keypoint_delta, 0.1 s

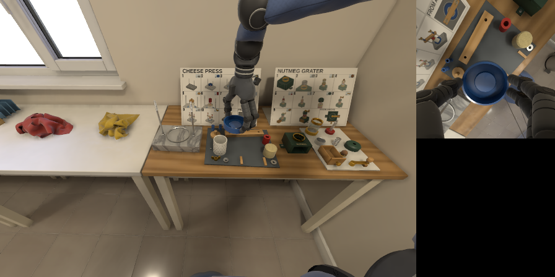R 114 359 503, 0 100 1, 51 1 -86, 92, tips 0 -59 177, 15 55 178, -15 56 178. Base. Head -6 42. Camera 1349, 0 68 74, 100 0 0

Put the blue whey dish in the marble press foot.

R462463508508499488493499513t500516499i500486499m500488499 B500500500
